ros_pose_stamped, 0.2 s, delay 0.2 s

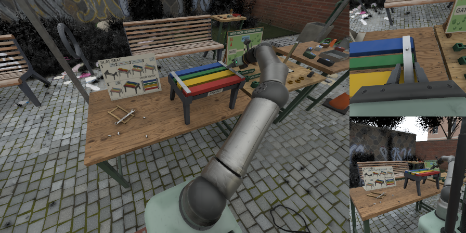R 620 -536 270, 72 2 -69, 2 -100 0, 36. Camera 6 120 679, 62 -25 -75, -37 -93 0
pose: {position: {x: 0.6197, y: -0.5361, z: 0.2701}, orientation: {x: -0.920, y: -0.010, z: -0.391, w: 0.005}}
gripper: {position: 0.0355}

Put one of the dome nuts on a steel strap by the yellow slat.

pose: {position: {x: 0.6199, y: -0.4660, z: 0.3232}, orientation: {x: -0.924, y: -0.041, z: -0.380, w: 0.014}}
gripper: {position: 0.0295}
